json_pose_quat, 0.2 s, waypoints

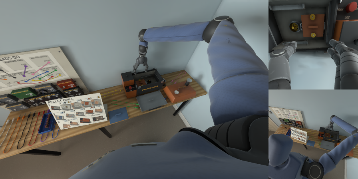R 854 -280 206, 6 1 -100, 4 100 1, 101, tips 0 -64 184, 15 61 184, -15 60 184. Base. Head -14 52. Camera 132 -26 852, 60 -15 -79, -25 -97 0
{"arm": {"position": [0.854, -0.280, 0.206], "rotation": [0.029, 0.022, 0.999, 0.006], "gripper": 0.101, "thumb": [0.000, -0.064, 0.184], "index": [0.015, 0.061, 0.184], "middle": [-0.015, 0.060, 0.184]}, "base": [0.000, 0.000, 0.000], "head": [-0.251, 0.901]}

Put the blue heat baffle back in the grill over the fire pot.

{"arm": {"gripper": 0.152, "thumb": [0.000, -0.094, 0.176], "index": [0.015, 0.090, 0.178], "middle": [-0.015, 0.091, 0.178]}}
